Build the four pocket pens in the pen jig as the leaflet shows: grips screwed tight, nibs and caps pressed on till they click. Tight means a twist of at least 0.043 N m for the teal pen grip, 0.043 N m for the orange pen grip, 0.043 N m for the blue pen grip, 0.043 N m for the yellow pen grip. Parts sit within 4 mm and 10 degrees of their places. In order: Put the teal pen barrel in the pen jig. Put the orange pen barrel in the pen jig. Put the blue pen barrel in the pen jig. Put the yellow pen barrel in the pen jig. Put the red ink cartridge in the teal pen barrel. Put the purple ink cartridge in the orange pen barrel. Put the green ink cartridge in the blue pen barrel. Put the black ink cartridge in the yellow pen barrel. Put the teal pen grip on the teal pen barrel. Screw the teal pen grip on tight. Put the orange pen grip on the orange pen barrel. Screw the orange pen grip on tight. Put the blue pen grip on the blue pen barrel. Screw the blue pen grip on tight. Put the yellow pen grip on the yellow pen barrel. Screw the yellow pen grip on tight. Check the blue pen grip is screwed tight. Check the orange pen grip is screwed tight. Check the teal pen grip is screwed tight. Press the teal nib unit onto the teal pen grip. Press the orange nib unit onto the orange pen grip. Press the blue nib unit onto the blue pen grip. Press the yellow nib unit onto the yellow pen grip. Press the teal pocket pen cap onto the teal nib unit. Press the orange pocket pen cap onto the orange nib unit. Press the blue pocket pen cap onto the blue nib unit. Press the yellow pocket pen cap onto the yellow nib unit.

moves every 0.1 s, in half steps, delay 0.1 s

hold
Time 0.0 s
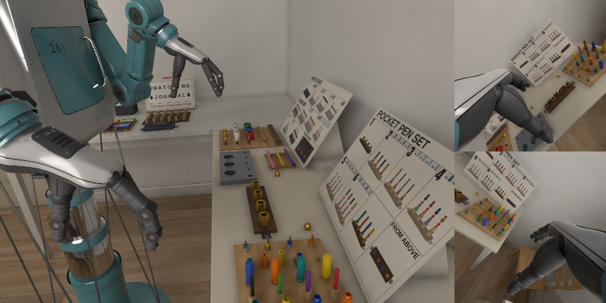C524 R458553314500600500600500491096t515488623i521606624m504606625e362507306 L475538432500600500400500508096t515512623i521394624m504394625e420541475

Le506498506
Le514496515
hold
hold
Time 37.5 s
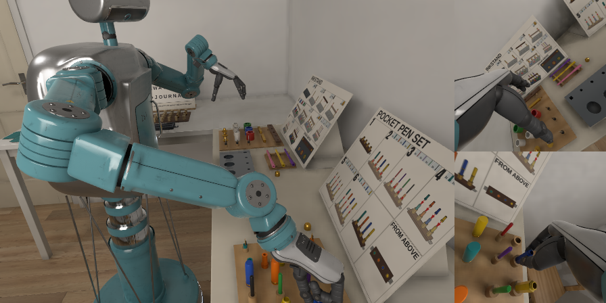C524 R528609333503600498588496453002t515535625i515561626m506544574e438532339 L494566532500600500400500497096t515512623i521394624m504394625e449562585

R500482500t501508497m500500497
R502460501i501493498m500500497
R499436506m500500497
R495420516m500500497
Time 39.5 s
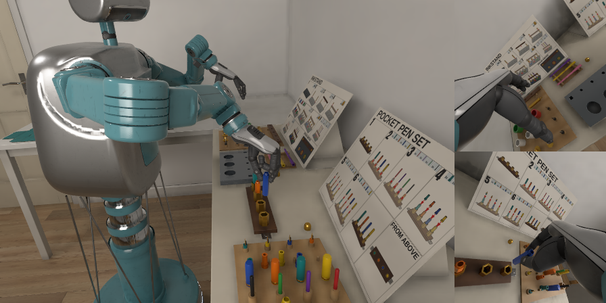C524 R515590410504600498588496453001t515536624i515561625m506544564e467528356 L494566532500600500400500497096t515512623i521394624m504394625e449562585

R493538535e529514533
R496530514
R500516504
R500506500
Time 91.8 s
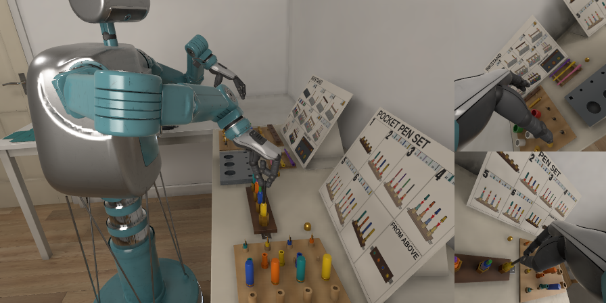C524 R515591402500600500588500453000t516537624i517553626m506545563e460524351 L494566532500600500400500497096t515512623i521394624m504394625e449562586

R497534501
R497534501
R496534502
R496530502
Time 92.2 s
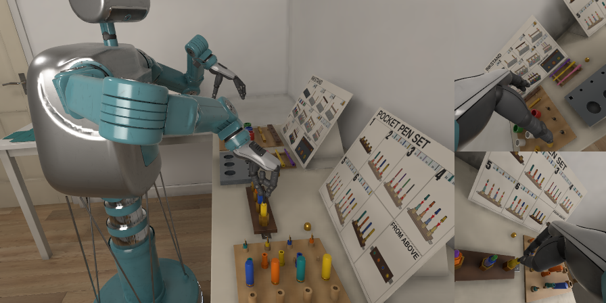C524 R515599402500600500588500453000t516537624i517553626m506545563e461527351 L494566532500600500400500497096t515512623i521394624m504394625e449562586

R497522501t502509497i501491497
Rt500503499i500497499
Rt500499500i500501500
Rt500499500i500501500
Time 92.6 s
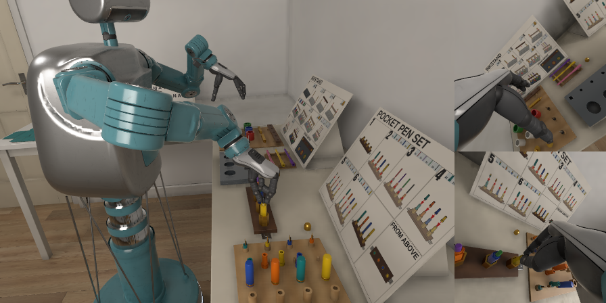C524 R514601403500600500588500453000t516535624i516555626m506545563e462529352 L494566532500600500400500497096t515512623i521394624m504394625e449562586

Rt500498500i500502500
Rt500498500i500502500
Rt500494500i499507500m500500502
Ri499508499m500501504
Rt500497500m500499505
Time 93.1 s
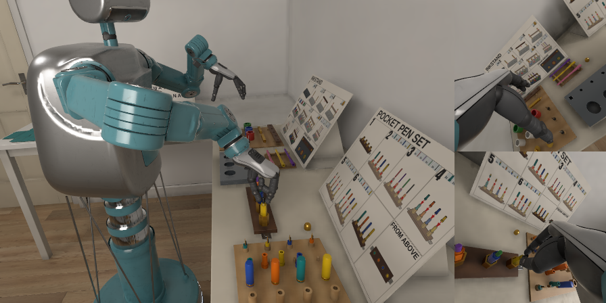C524 R514601403500600500588500453006t516531624i516559626m506546564e462529352 L494566532500600500400500497096t515512623i521394624m504394625e449562586

Rm500498507
hold
R500488500m500499504
R500474500m500500502
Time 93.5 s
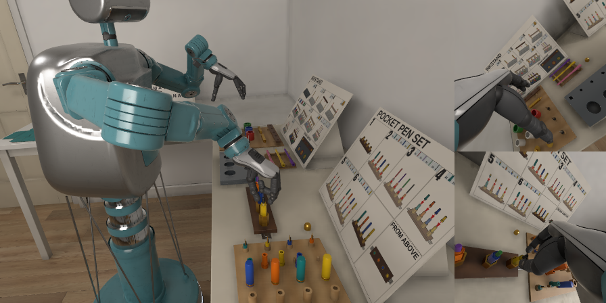C524 R514601403500600500588500453010t516529624i515564625m506544571e462528351 L494566532500600500400500497096t515512623i521394624m504394625e449562586

R500470500m500500502
R500474500m500500502e499482502
R500484500
hold
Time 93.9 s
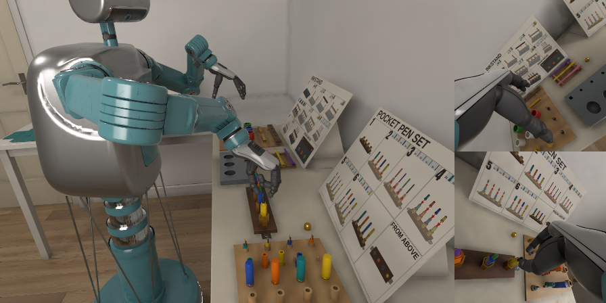C524 R514595402500600500588500453010t516529624i515564625m506543574e461525351 L494566532500600500400500497096t515512623i521394624m504394625e449562586

hold
hold
Ri500501501
Rt499492502i500511502m499502507
Rt499477502i500524502m498511531
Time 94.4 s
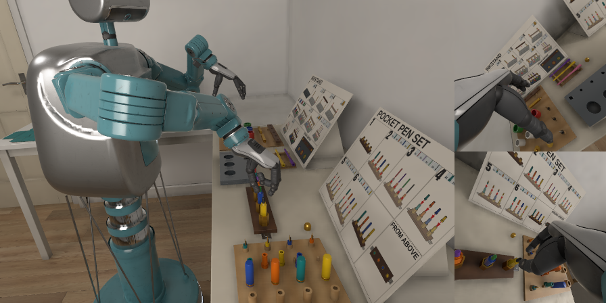C524 R514595402500600500588500453013t515528625i515568626m506544576e461525351 L494566532500600500400500497096t515512623i521394624m504394625e449562586

Rt500466500i507533500m499540548
Rt501468497i506526498m500553540
Ri506517496m502545517
Ri504508498m502525502
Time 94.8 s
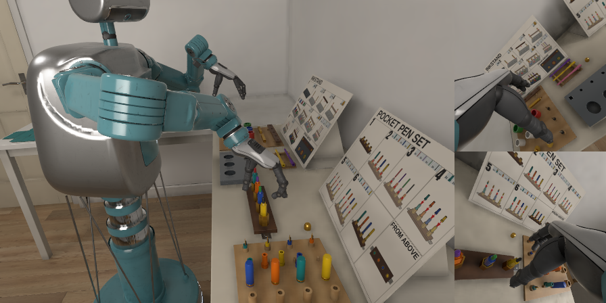C524 R514595402500600500588500453091t516491624i521601626m505593626e461525351 L494566532500600500400500497096t515512623i521394624m504394625e449562586

Rm501513500
Rm500507500
hold
hold
hold
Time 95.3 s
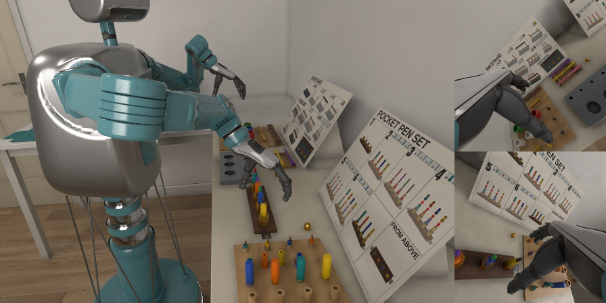C524 R514595403500600500588500453096t516488623i524606624m506606625e461525351 L494566532500600500400500497096t515512623i521394624m504394625e449562586

hold
R496500484t499507501i500494501m500497500
R489500466498500499500t499512501i500488501m500491500
R482500443498500496500t499514501i500486501m500488500
R476498426498500496500t500512500i500488500m500488500
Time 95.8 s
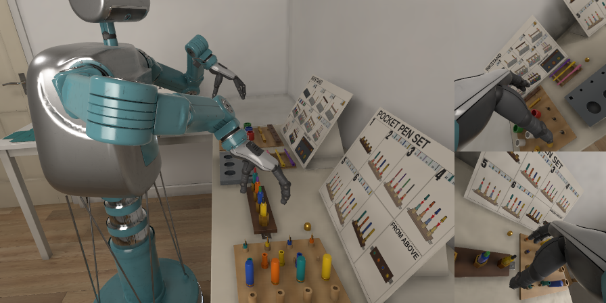C524 R512595396501600499588498453081t515500625i524594625m506598625e454526346 L494566532500600500400500497096t515512623i521394624m504394625e449562586

R472498412498500496500t500511500i500488500m500488500
R469500406499500495500t500512500i500489500m500488500
R469502406499500495500t500512500i500488500m500488500
R470508411498500496500t500511500i500488500m500488500
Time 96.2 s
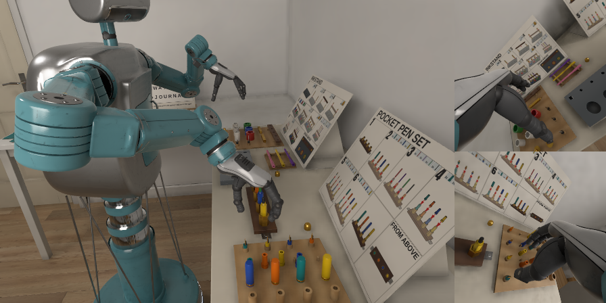C524 R506595376505600498588495454052t515514625i524579626m506582625e432529337 L494566532500600500400500497096t515512623i521394624m504394625e449562586

R476520429498500496500t500509500i500488500m500488500
R485528450498500496500t500509500m500488500
R492532474t500509500i500494500m500495500
R498530492t500504500i500496500m500495500
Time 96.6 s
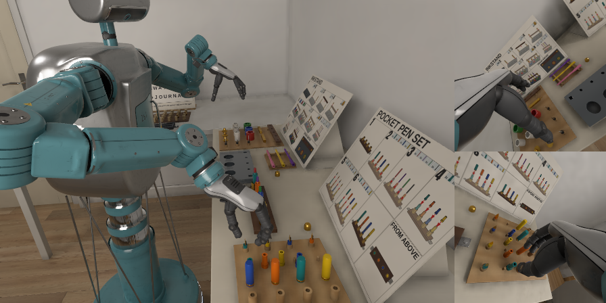C524 R502600364507600496588492454028t515525625i524567626m506569625e421531335 L494566532500600500400500497096t515512623i521394624m504394625e449562586

R501518498t500500499i500499500m500499500
R500506500t501504499i499497499m500496499
Rt500502500i500499500m500498500
Rt500503500i500498500m500498500
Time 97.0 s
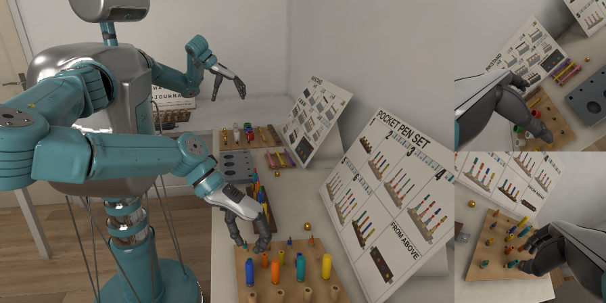C524 R502603364507600496588492454021t515529624i524564625m506565625e422531335 L494566532500600500400500497096t515512623i521394624m504394625e449562586

R500502500t500506498i500497499m500497499
R500514500t500499500i500501500m501500500
R500530500m500501500
R500538500t500497501
R500542500t500501500i500498500m500498500
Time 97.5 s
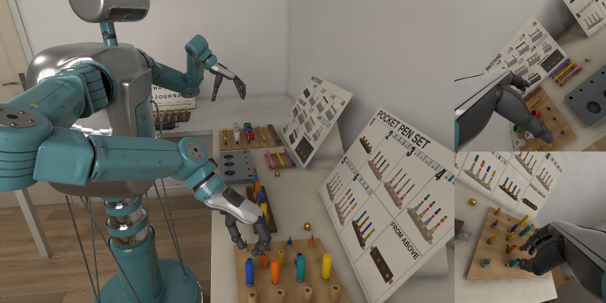C524 R502607364507600496588492454020t515529624i524564625m506565625e424532335 L494566532500600500400500497096t515512623i521394624m504394625e449562586

R500538500t500504500i500495500m500496500
R500532500t500504500i500495500m500496500
R500518500t500504500i500495500m500495500
Rt500503500i500495500m500495500
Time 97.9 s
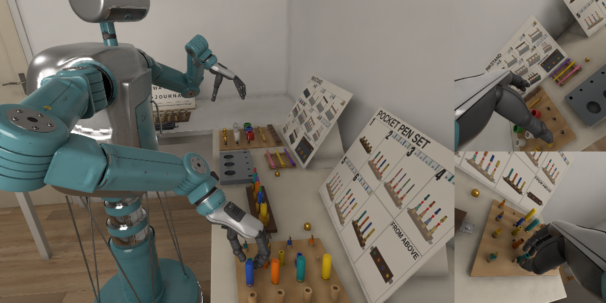C524 R502614364507600496588492454013t515533624i524560625m506561625e428533336 L494566532500600500400500497096t515512623i521394624m504394625e449562586

Rt500503500i500495500m500495500
Rt500503500i500495500m500495500
Rt500504500i500494500m500498500
Rt500502499i499499499m500499499
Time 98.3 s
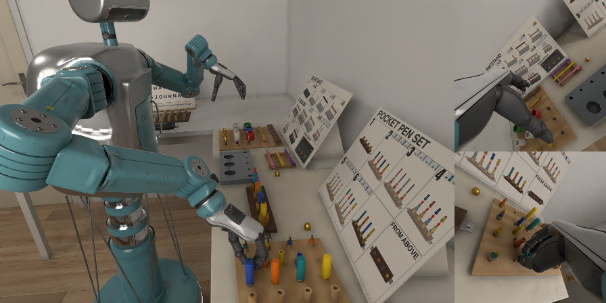C524 R502614364507600496588492454005t515535624i524554626m506556626e427533336 L494566532500600500400500497096t515512623i521394624m504394625e449562586

Rt500506498i499498498m500498498
R500498500t501508497i499498498m500496498
R499486502t500506498i499498499m500497499
R500470507i499497499
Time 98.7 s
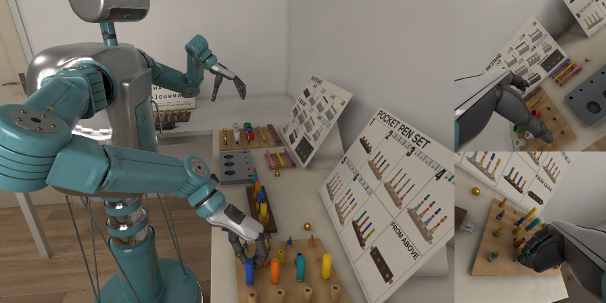C524 R502614364507600496588492454003t516537624i524554625m507556625e427533336 L494566532500600500400500497096t515512623i521394624m504394625e449562586

R504460525500492500500
R505458547500482500500
R507462557500474500500
R508466562500466500500
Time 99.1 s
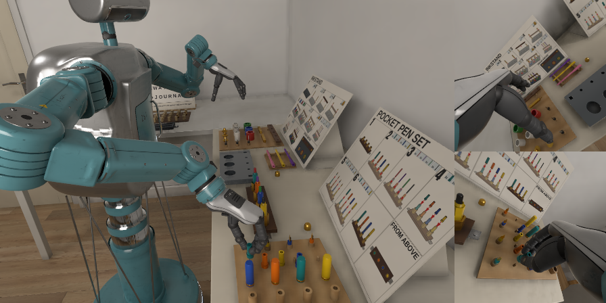C524 R503606371507600497592492462004t515536624i523554625m507556625e427532335 L494566532500600500400500497096t515512623i521394624m504394625e449562586

R509470565500462500500
R508472567500462500500
R508474567500462500500
R508476567500462500500
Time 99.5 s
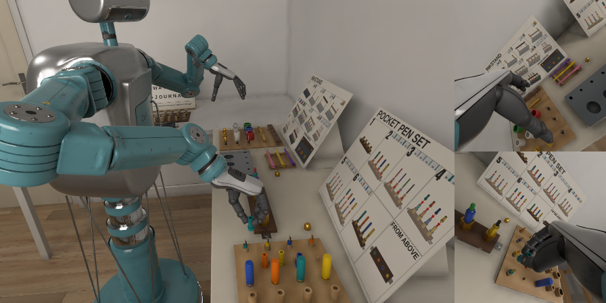C524 R504599385508600498599492489004t515536624i523554625m507556625e430531336 L494566532500600500400500497096t515512623i521394624m504394625e449562586

R509476568502462501500
R509478568502462501500
R508478567500462500500e539486513
R508478567500462500500e540482514
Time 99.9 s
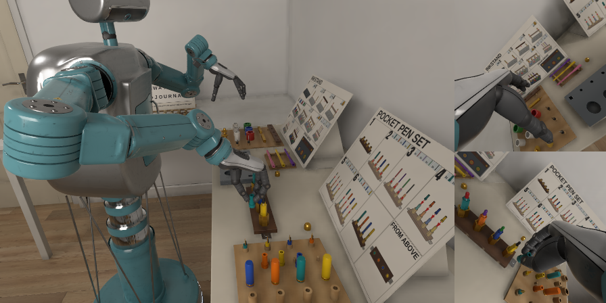C524 R506594400508600501598492517004t515536624i523554625m507556625e438529338 L494566532500600500400500497096t515512623i521394624m504394625e449562586

R508480567502462501500e543482518
R508484569502464501500
R508484569501464498500i500498499m499496498
R508482569501462498500
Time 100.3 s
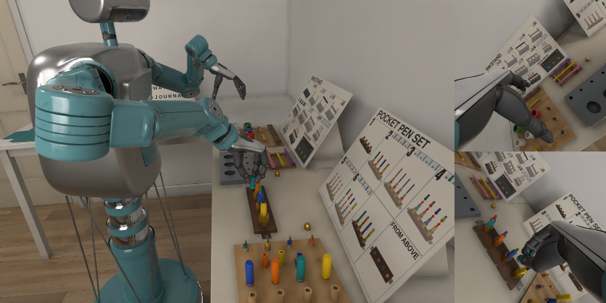C524 R508590415507600503589493544003t515536624i524554625m507556625e448525343 L494566532500600500400500497096t515512623i521394624m504394625e449562586

R508484569502462501500
R508488569502462501500
R508490569500462500500
R508492569500464500500e554476547
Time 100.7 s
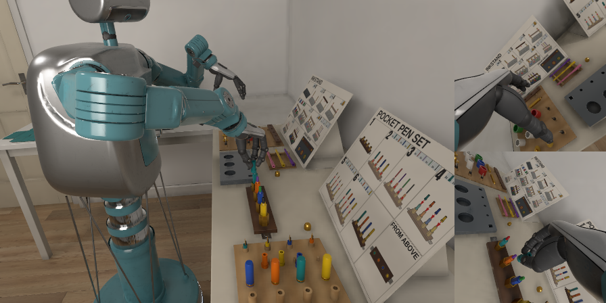C524 R510587431506600505573492568003t515537624i524554625m506555625e459522350 L494566532500600500400500497096t515512623i521394624m504394625e449562586

R509500565500466500500
R507510557500468500500
R505520535502478501500
R504524514503490499500
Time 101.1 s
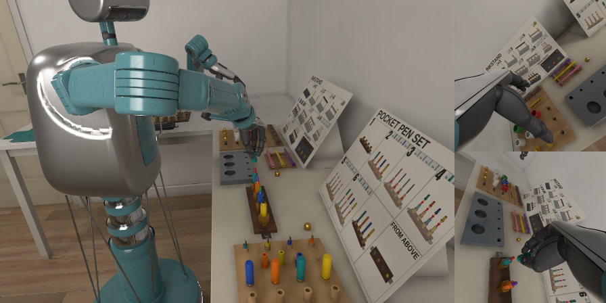C524 R512588444504600506554493584003t515537624i524554625m506555625e468519359 L494566532500600500400500497096t515512623i521394624m504394625e449562586

R501516503
R498506499
R498500499500500500500
R500500500
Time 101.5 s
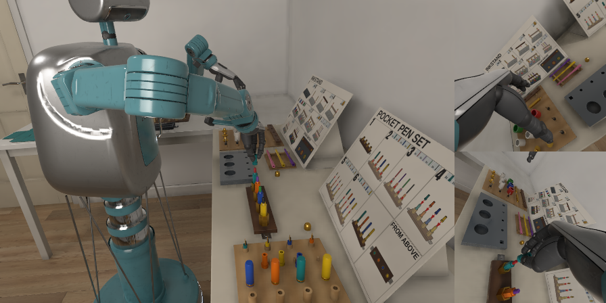C524 R512591445504600507552492585003t515537624i524554625m506555625e469521359 L494566532500600500400500497096t515512623i521394624m504394625e449562586

hold
R497504501495500497500
R497508501492500493500
R497510501
R500510500
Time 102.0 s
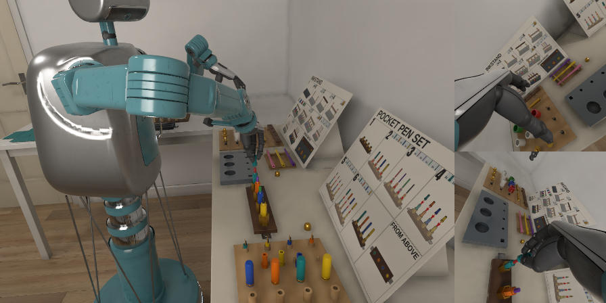C524 R512592445507600503552493585003t515537624i524554625m506555625e469521360 L494566532500600500400500497096t515512623i521394624m504394625e449562586

R500510500
R500510500
R500510500
R500510500
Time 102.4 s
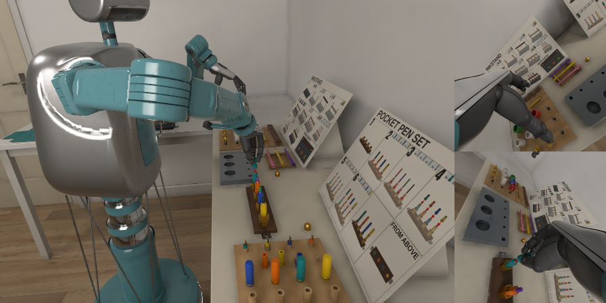C524 R512594445507600503552493585003t515537624i524554625m506555625e470523360 L494566532500600500400500497096t515512623i521394624m504394625e449562586

R500508500
R500508500
R500510500
R500510500
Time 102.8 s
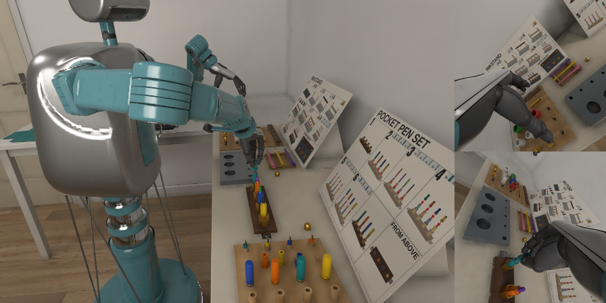C524 R512596445507600503552493585003t515537624i524554625m506555625e470524360 L494566532500600500400500497096t515512623i521394624m504394625e449562586

R500508500
R500506500
R500504500
R500504500
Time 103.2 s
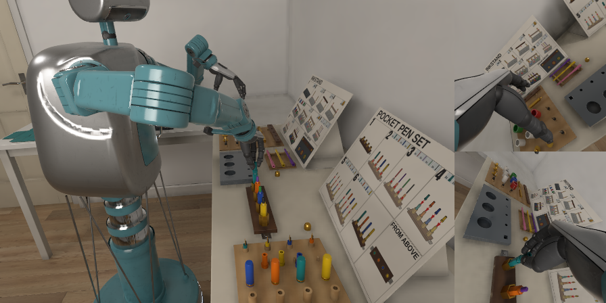C524 R512597445507600503552493585003t515537624i524554625m506555625e470525360 L494566532500600500400500497096t515512623i521394624m504394625e449562586

R501506498
R500506500
hold
R500500500t499506499i499498500
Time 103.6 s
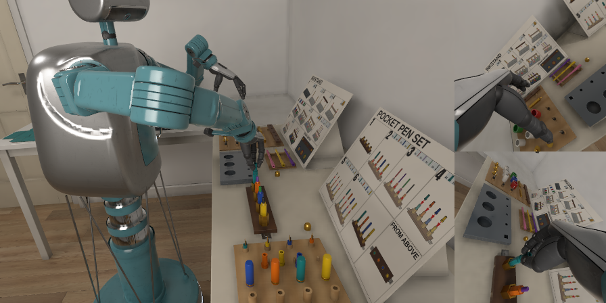C524 R512598445507600503552493585003t515537624i524554625m506555625e470525360 L494566532500600500400500497096t515512623i521394624m504394625e449562586

Rt499506498
hold
hold
hold
hold
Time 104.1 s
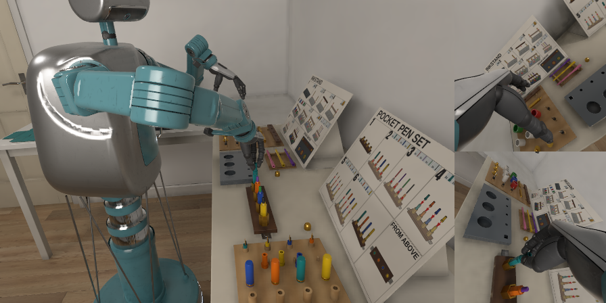C524 R512598445507600503552493585003t515537623i524554625m506555625e470525360 L494566532500600500400500497096t515512623i521394624m504394625e449562586

R498502499499526502500
R498502499499556502500
R500502500498580499500t500507498i500497499m500496498
R502502504499598497500t500508498m500495498
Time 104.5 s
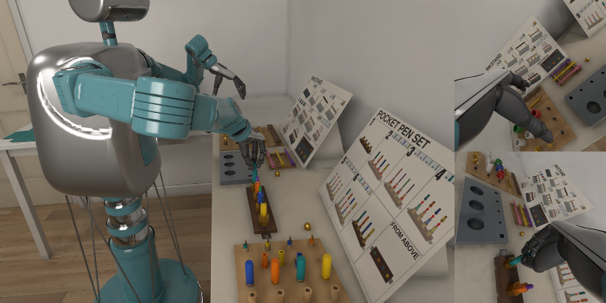C524 R512598444507600500578495562003t515537623i524554625m506556625e471531361 L494566532500600500400500497096t515512623i521394624m504394625e449562586

R502502504501608498500t500509498i499496499
R502502504501608498500e551532587
R502500501498608499500
R502502501498608499500e547508610
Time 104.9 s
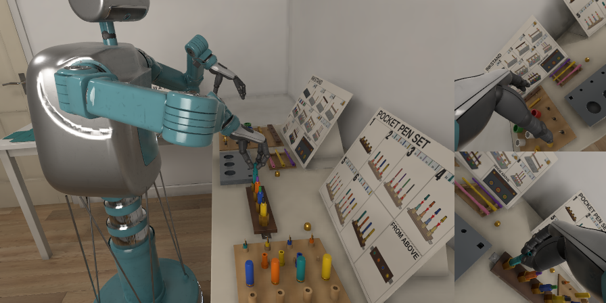C524 R512598445505600495599494487002t514537624i524553626m506556625e481539378 L494566532500600500400500497096t515512623i521394624m504394625e449562586

R501504503497608501500e543476614
R502502501497608501500e534454610
R501502498497608501500e523450601
R501502498497606501500e513452590
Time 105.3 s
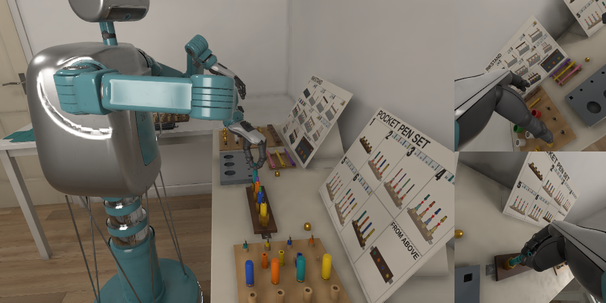C524 R512598445500600493559494420002t514537624i524553625m506556625e488531400 L494566532500600500400500497096t515512623i521394624m504394625e449562586

R503502499497606501500e505458584
R503502499498608499500t502509497e500474569
R501502498498606499500e497496549
R501502498500606500500
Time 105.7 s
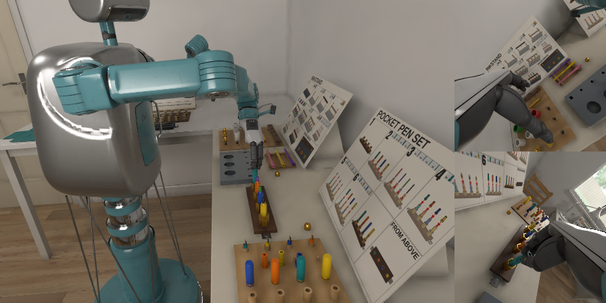C524 R512598445495600494483493402002t514538624i524553626m506556625e489525415 L494566532500600500400500497096t515512623i521394624m504394625e449562586

R501502498500606500500
R501502498500606500500
R499502497500606500500
R500502496500606500500
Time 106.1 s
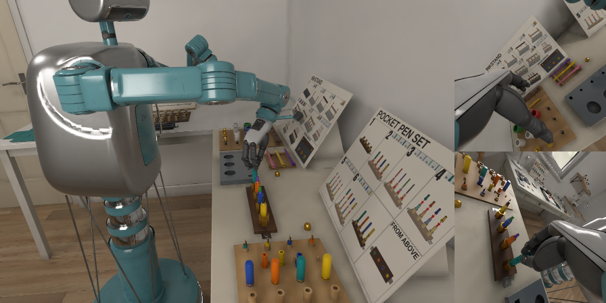C524 R512598445492600499418493444002t515538624i524553626m506556625e489532414 L494566532500600500400500497096t515512623i521394624m504394625e449562586

R500502496500604500500
R499502497500604500500e497504425
R498502499501606498500
R498502496501606498500
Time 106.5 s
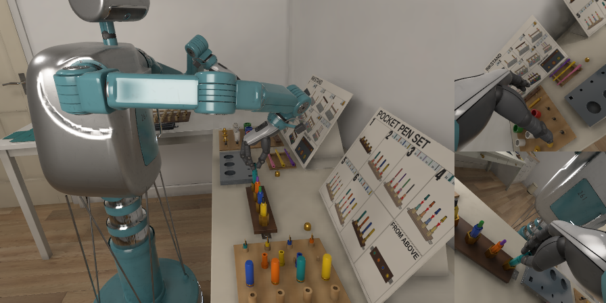C524 R512598444495600505402494519002t515538624i524553626m506556625e488534399 L494566532500600500400500497096t515512623i521394624m504394625e449562586

R498502496502606501500
R498502499502606501500
R497502501501606498500
R496502500501606498500t501506498i499497499m500496498
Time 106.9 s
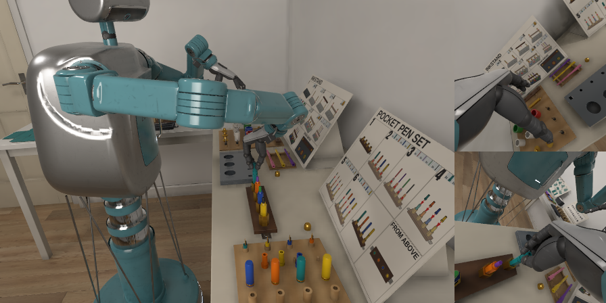C524 R512598444500600506445494583002t515538624i524553626m506556625e481532376 L494566532500600500400500497096t515512623i521394624m504394625e449562586

R496502500501600498500t500502499i500499499m500498499
R498502499501592498500t500499500i500501500m500501500
R499502502501578498500t500499500i500502500m500502500
R498502503502562497500t500499500i500502500m500502500
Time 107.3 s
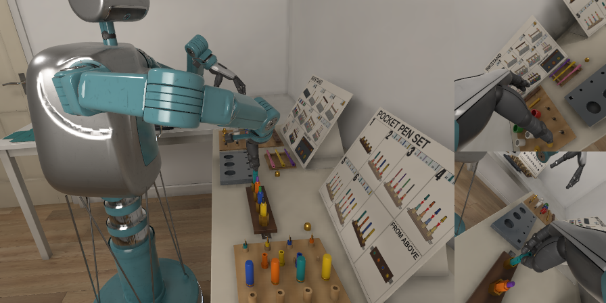C524 R512598444504600505511495599005t514536624i524554625m506557625e473523364 L494566532500600500400500497096t515512623i521394624m504394625e449562586

R498500503503548499500t500498500i500503500m500502500
R497498501502528501500t501494500i500507500m500506500e504444521
R498498499500506500500t501494500i500510500m500506500
R500500500500482500500t501496500i500507500m500504500
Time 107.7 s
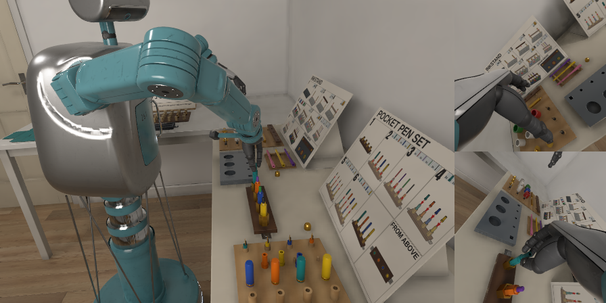C524 R512598445506600504532494595016t515531624i524561625m506563625e474513367 L494566532500600500400500497096t515512623i521394624m504394625e448561586

R501502498500464500500t500499500i500503500
R501500498500448500500
R503500499500430500500
R503500499502414501500
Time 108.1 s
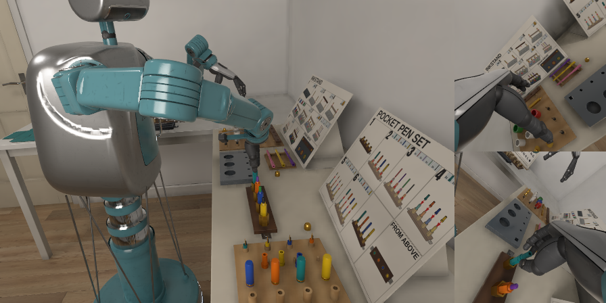C524 R512599444504600506495495600020t515530624i524564625m506564625e474527365 L494566532500600500400500497096t515512623i521394624m504394625e448561586

R502500501501404503500
R503500502499396502500
R503500502500394500500
R503500502500394500500
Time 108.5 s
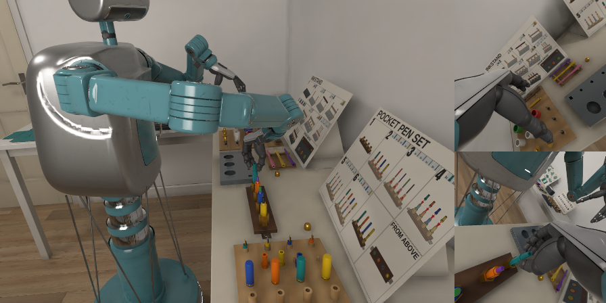C524 R512598444497600508428493569020t515530624i524564625m506564625e483534381 L494566532500600500400500497096t515512623i521394624m504394625e449561586

R503500502498392499500
R502502504497392498500
R501502503497392498500
R502500501495392497500
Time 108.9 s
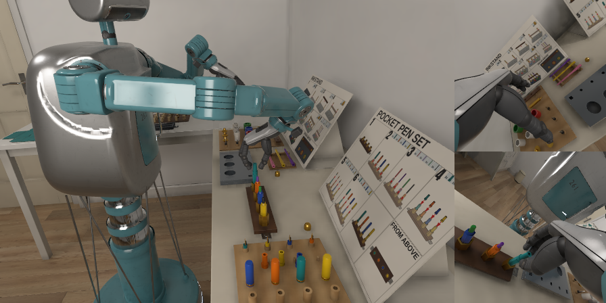C524 R512599445492600505400492497020t515530624i524564625m506564625e488535405 L494566532500600500400500497096t515512623i521394624m504394625e449561586

R502498501495392497500
R503498502495392497500e500472553
R503500502498392496500
R502500501498394496500
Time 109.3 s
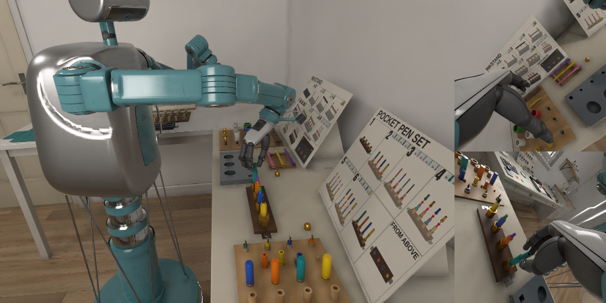C524 R512598445493600497433493426020t515530624i524564625m506564625e489531416 L494566532500600500400500497096t515512623i521394624m504394625e449562586

R500498500499394497500
R499500502498394499500e498454487
R497500501498394499500
R497500501500396500500
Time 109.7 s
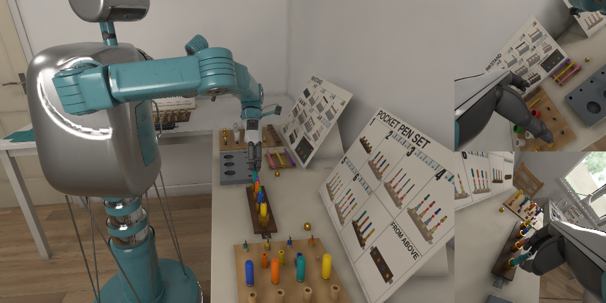C524 R512598445499600492507492401020t515530624i524564625m506564625e489522414 L494566532500600500400500497096t515512623i521394624m504394625e449562586

R498500499500396500500
R497500498500394500500e495468444
R497498498502394501500e493480424
R497500498503396499500
